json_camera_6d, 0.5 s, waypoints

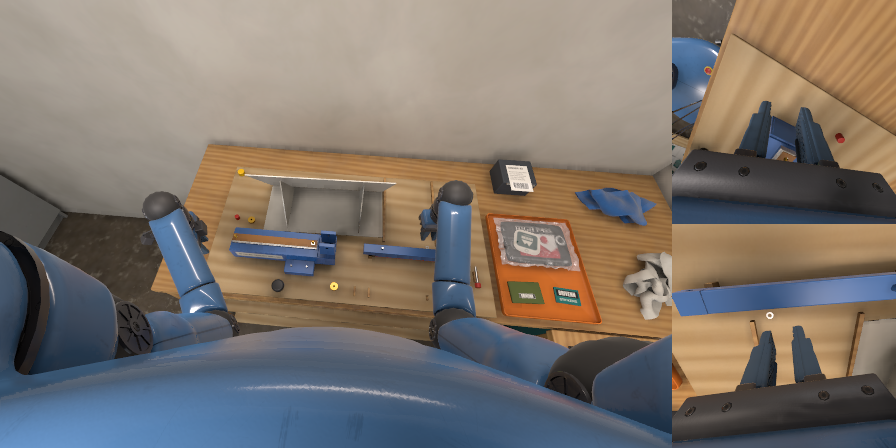R 290 35 887, 0 47 88, -100 1 -1, 22. L -403 64 855, 0 46 89, -26 -86 45, 31. Base. Camera 1711, 0 -46 -89
{"right": {"position": [0.290, 0.035, 0.887], "rotation": [0.013, 0.884, -0.467, -1.000, 0.010, -0.009], "gripper": 0.022}, "left": {"position": [-0.403, 0.064, 0.855], "rotation": [-0.965, 0.233, -0.119, -0.262, -0.856, 0.446], "gripper": 0.031}, "base": [0.000, 0.000, 0.000]}

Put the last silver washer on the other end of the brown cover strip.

{"right": {"position": [0.316, 0.052, 0.929], "rotation": [-0.089, 0.883, -0.461, -0.996, -0.078, 0.042], "gripper": 0.022}, "left": {"position": [-0.403, 0.064, 0.855], "rotation": [-0.965, 0.233, -0.120, -0.262, -0.856, 0.446], "gripper": 0.031}, "base": [0.000, 0.000, 0.000]}
